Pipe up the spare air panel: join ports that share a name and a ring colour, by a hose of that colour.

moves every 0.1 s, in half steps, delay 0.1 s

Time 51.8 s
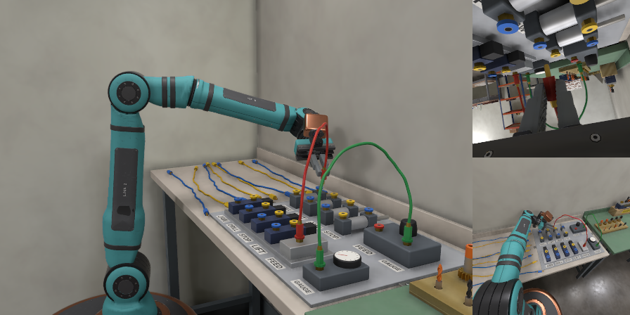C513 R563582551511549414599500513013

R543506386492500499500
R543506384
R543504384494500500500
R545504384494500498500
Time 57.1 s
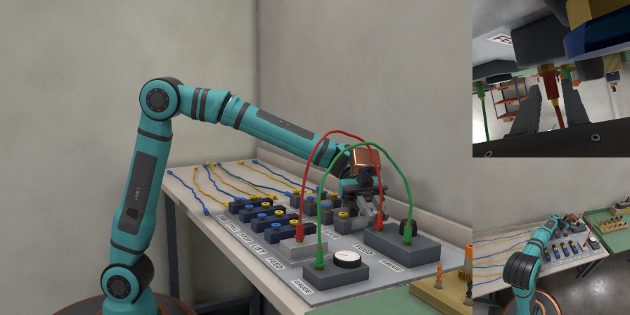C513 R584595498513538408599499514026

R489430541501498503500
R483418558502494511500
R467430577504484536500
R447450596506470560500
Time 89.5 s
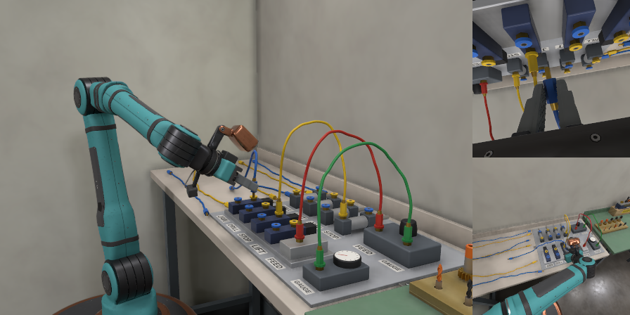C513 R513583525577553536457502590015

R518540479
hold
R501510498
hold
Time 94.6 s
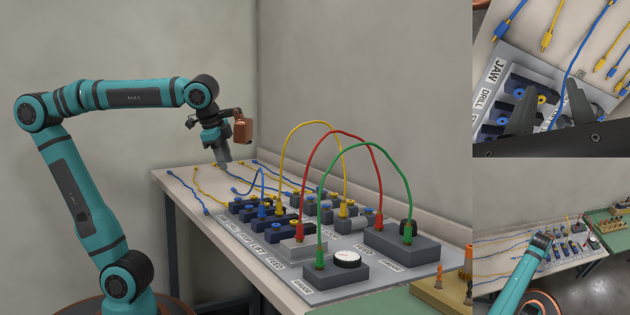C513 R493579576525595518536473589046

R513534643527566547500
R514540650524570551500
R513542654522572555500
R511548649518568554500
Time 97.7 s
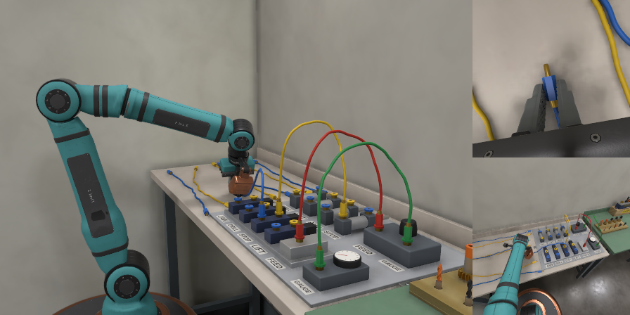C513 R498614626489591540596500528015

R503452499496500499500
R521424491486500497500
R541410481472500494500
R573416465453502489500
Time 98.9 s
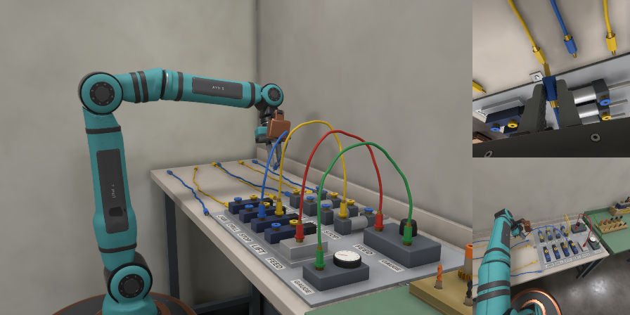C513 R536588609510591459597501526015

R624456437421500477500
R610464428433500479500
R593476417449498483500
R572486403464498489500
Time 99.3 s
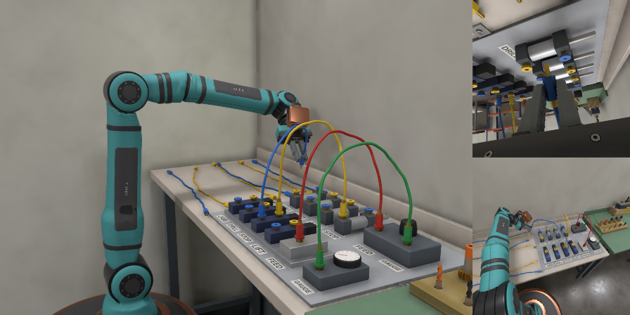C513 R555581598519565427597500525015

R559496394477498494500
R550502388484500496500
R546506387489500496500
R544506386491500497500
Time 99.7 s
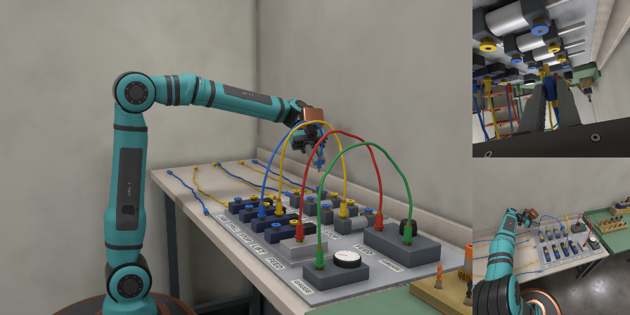C513 R566581582521554419597500525015

R544508386493500497500
R543508386493500497500
R543508386493500497500
R542508388493500497500
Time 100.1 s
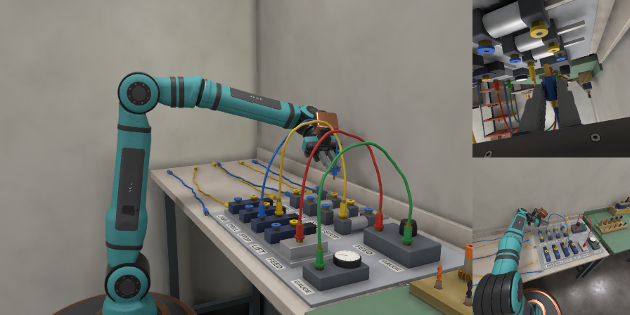C513 R573582564522550416597499525015

R544508388490498498500
R544508388490498498500
R542506388
R540510391493500497500
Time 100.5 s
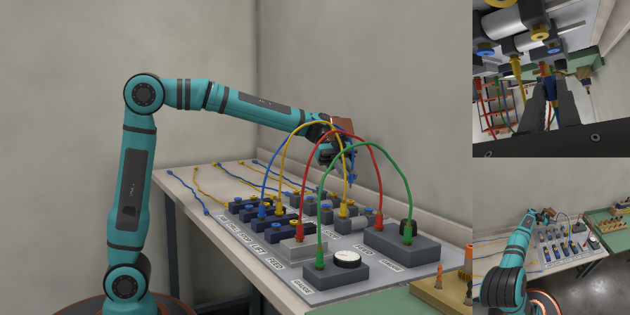C513 R581583546523546414597500526015

R537514401493500497500
R525524426
R515532454
R506526479
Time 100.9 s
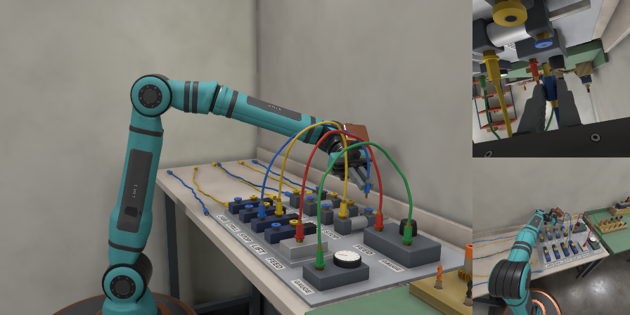C513 R587586531523543413597500525015

hold
hold
hold
hold
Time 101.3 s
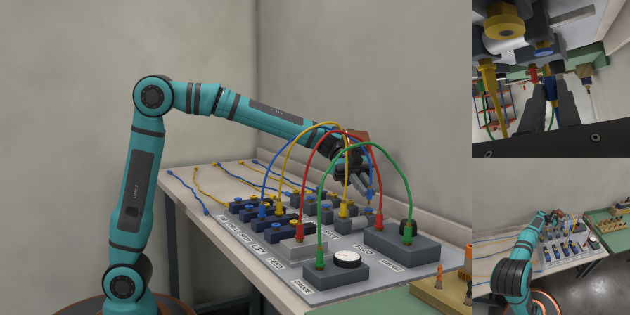C513 R587589529523542412597500526015

hold
hold
R497506501498500499500
R497514501496500499500
R500518500
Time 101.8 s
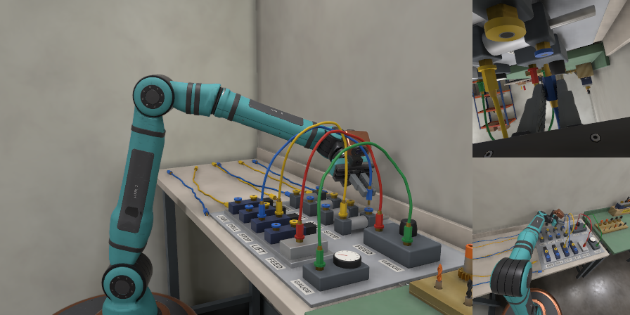C513 R587590529523542412597499526015

R500518500
R498520499
R498524499502500501500
R498530499504500501500
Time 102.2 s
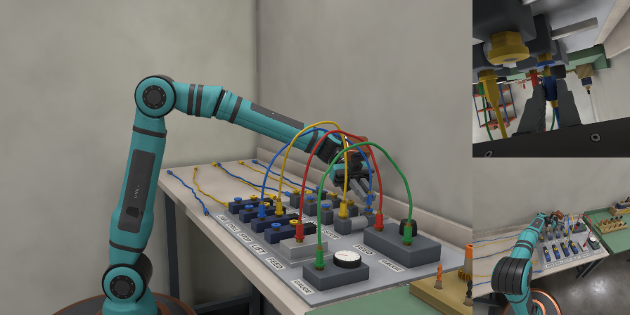C513 R588593529524541412597499526015

R499538497507500503500
R500538496509500503500
R500536496509500503500
R500534496
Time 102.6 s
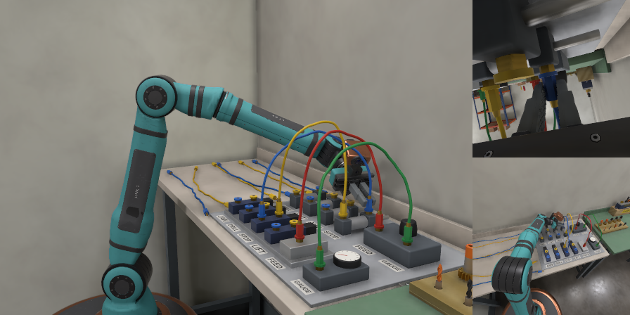C513 R588596529524541412597499526015

R500532496
R499516497506500502500
R498500499500502500500
R498496499
hold
R498496499500500500500
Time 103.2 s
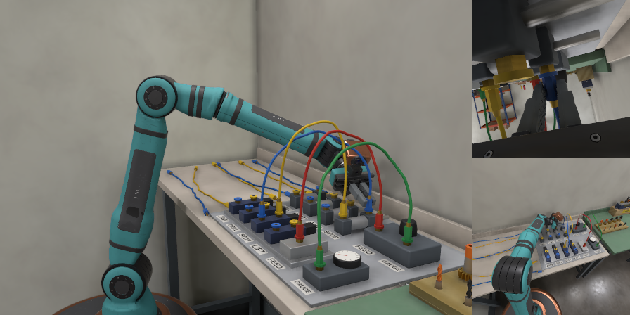C513 R588596529523541412597499525015

hold
hold
R498496499500498500511
hold
hold
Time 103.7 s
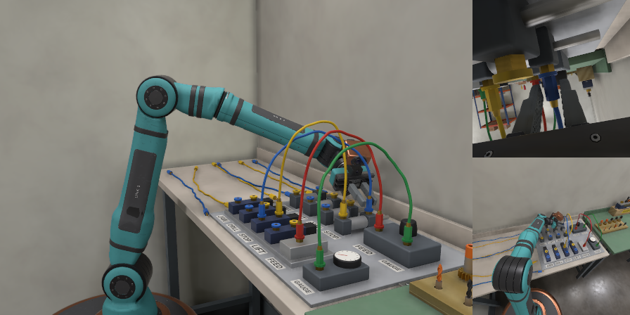C513 R588596529523541412597500526026

hold
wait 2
R494484517
R487472536
R474456559499496508500
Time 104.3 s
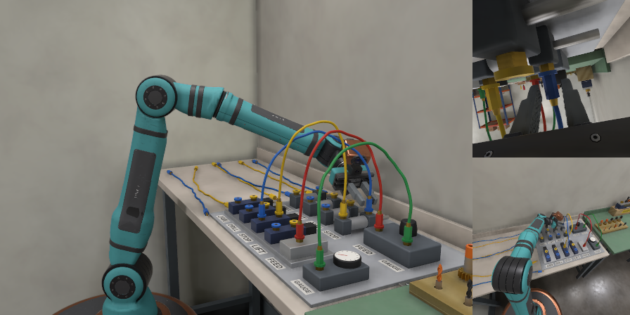C513 R587595530524541412597500526026

R456450571498490523500
R432454575497474548500
R410462571496460573500
R392472566496448590500
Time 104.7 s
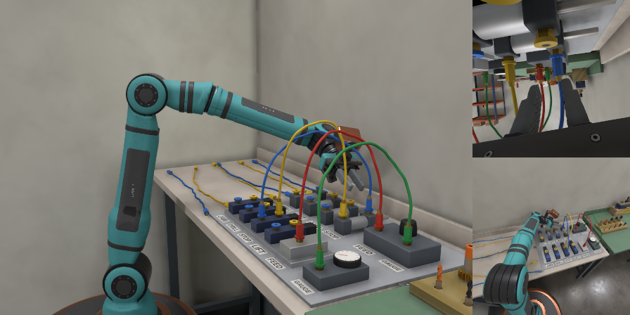C513 R580588542524544413593515534026

R384476566495440599500
R381478567495434600500
R379478566493430598500
R379478566494426596500
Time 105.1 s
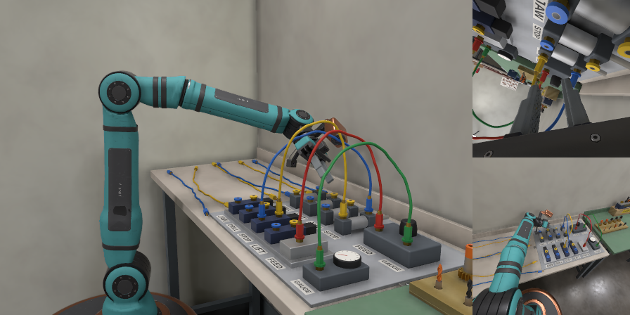C513 R562584552525555420556559558026

R379480566495424594500
R379486566494420592500
R379492566492416589524
R379502566493414587500
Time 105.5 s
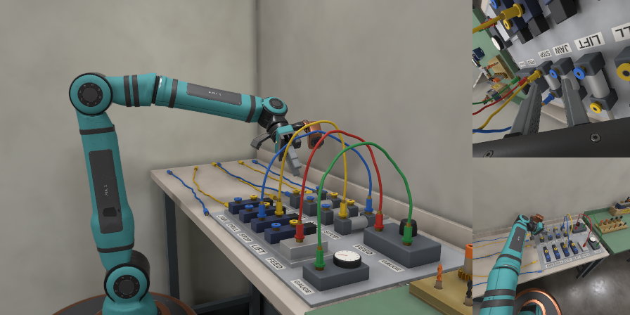C513 R542581563526565429491575565026

R379510566493412583500
R380520564493408581500
R379524566493406576500
R379528566492402574500
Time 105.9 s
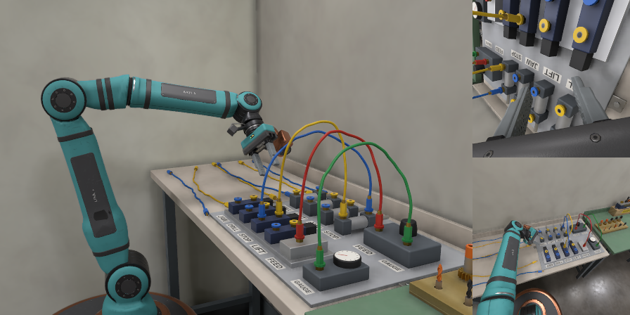C513 R523583574527574439430559541050

R379530566493400570500
R379530566493398566500
R382532565492398561500
R390536559492402555500
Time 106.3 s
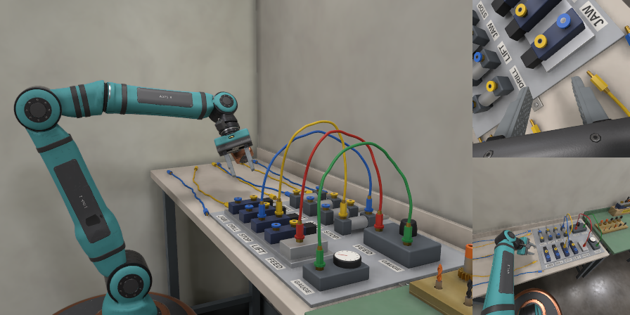C513 R503588585528582451404526489050

R404540552493412547500
R435548531496438533500
R463552514499464521500
R486540503
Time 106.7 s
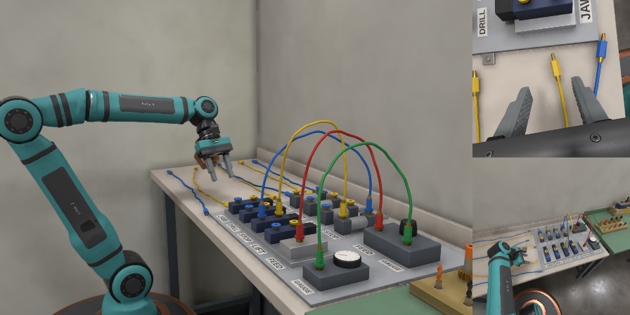C513 R489595592528587460416502446050

R496524500500494504500
hold
hold
hold
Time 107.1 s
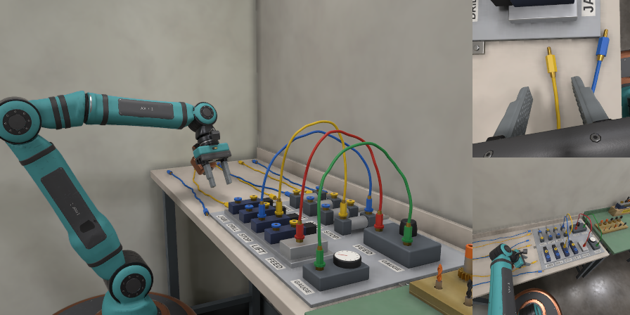C513 R488599593527588461418500443050

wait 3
R500500500
hold
hold
R505512491500502500474
R513524481500506500500
R520542469502508501500
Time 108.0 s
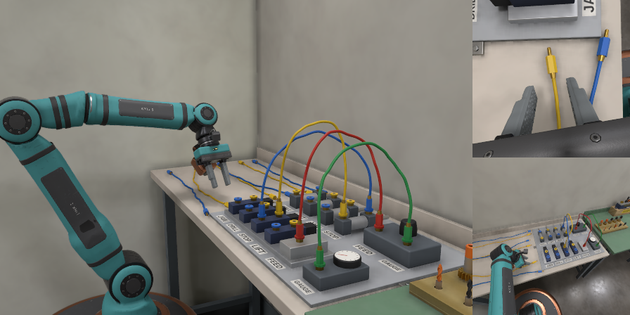C513 R489600592527588461418500443027

R524550464502508501500
R521550465502508501500
R517544472
R513538477
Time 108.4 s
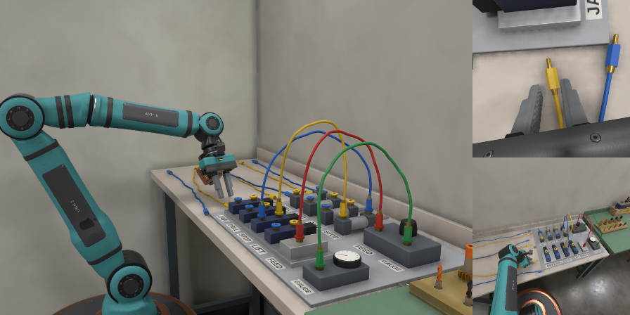C513 R492608586524589461415500447024

R509532482
R504522489
hold
hold
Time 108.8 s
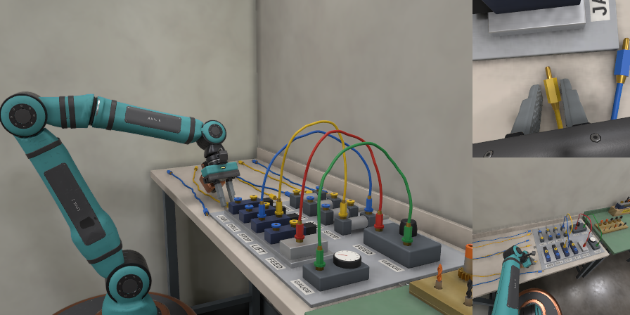C513 R494614584524589461415500448024

hold
R500498500500500500476
hold
hold
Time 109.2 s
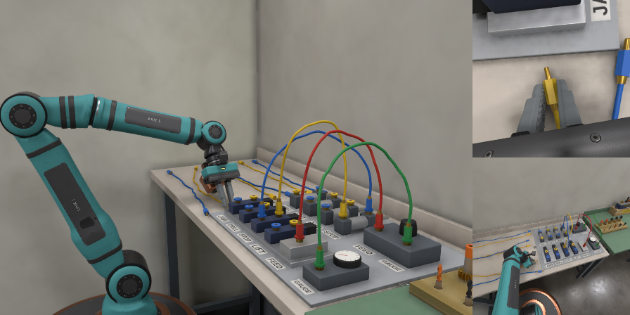C513 R494614583524589461415500448015

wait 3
R497476501
R500450500503504497500
R501422496516516485500
R506408489532532471500
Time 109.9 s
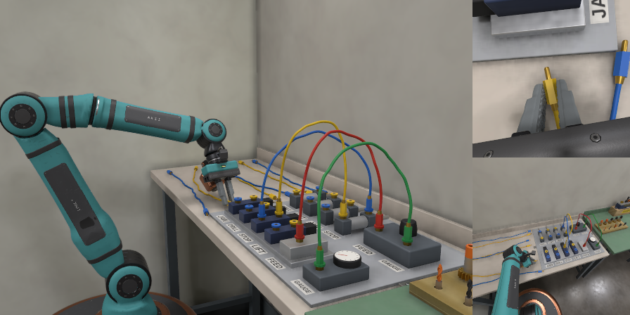C513 R494611584524589461415500448015

R510414485551548459500
R514430480567560452500
R515446478575566453500
R515452478576566456500
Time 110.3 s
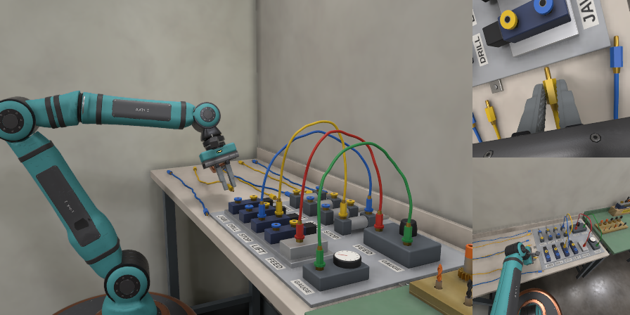C513 R496598581534591477408527472015

R516456480577562460500
R516458480576558467500
R516462480578556474500
R516462480579554478500
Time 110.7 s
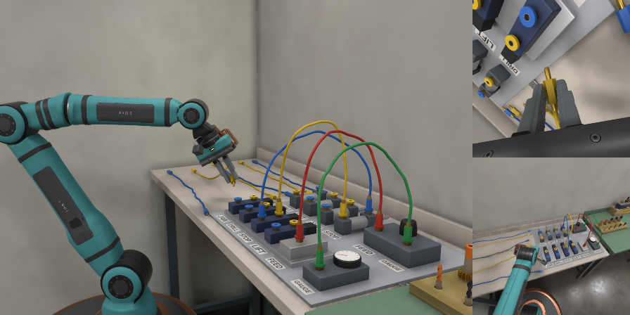C513 R498591578550587502415548522015

R516462480581550483500
R516462480584548486500
R519464477586546487500
R532474467587544485500
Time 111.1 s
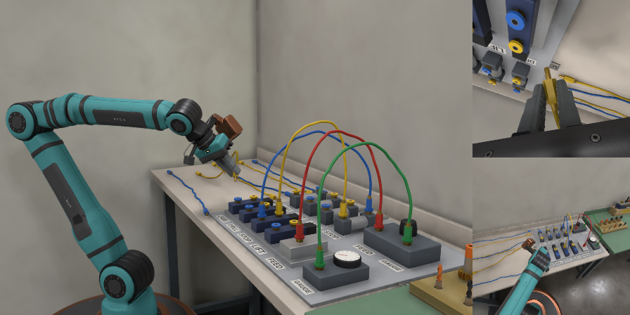C513 R500585575562575522433536565015

R546488451582542481500
R558510443563536479500
R559528439540528479500
R545540455521518484500
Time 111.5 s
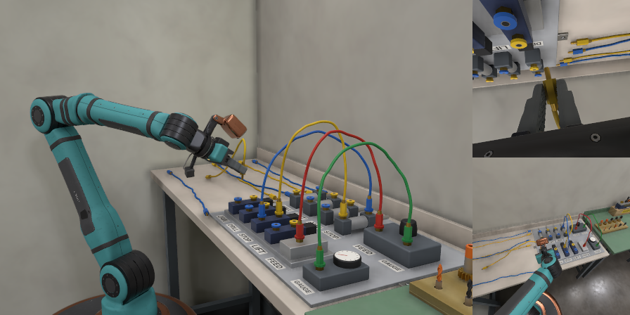C513 R507582569575555536454505589015

R528544472509510488500
R511532487
R504518495
hold
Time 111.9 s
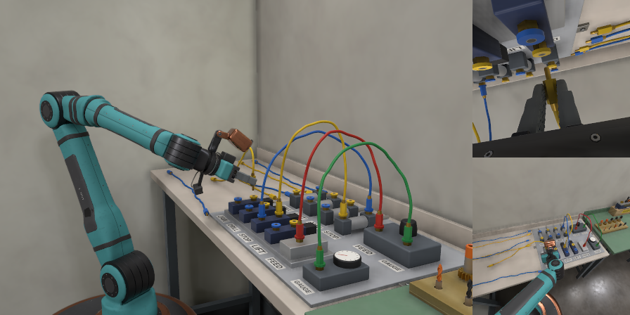C513 R513589563582545535461500592015

hold
hold
R498504499502500501500
R499510497
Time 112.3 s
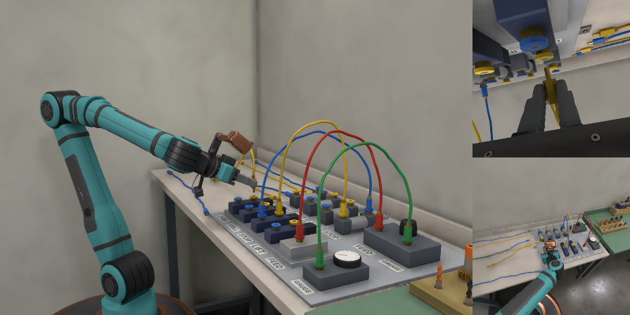C513 R513590563582545534461500592015

R499516497
R499518497503500499500
R498520499
R500524500502500501500
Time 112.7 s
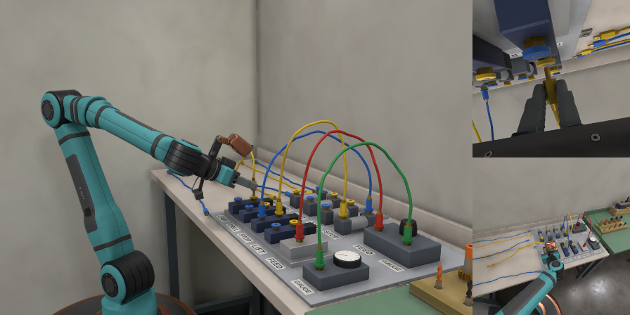C513 R513592562582545535461499592015

R500530500499500504500
R502538501497500507500
R504538501497500509500
R504536501497500509500
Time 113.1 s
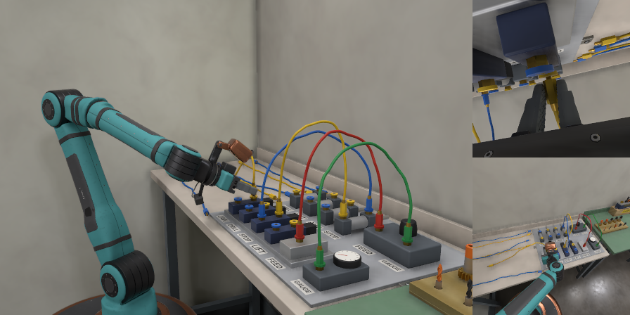C513 R513596562582545535461499592015

R504534501497500509500
R504532501
R502516501500500504500
R500500500502500501500
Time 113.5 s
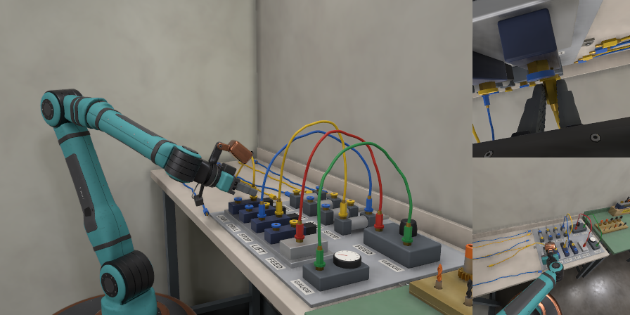C513 R513596562582545535461499592015

R498496499503500499500
hold
hold
hold
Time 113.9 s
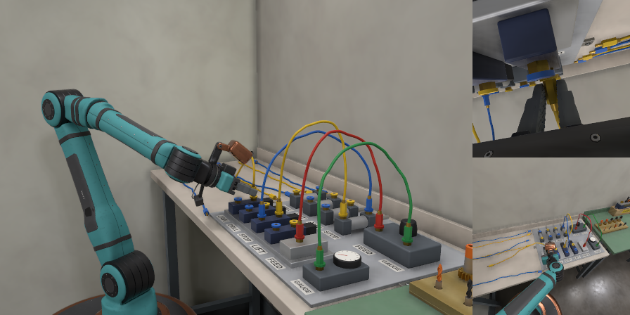C513 R513596562582545535461499592015

hold
R498496499500500500511
hold
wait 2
R500498500
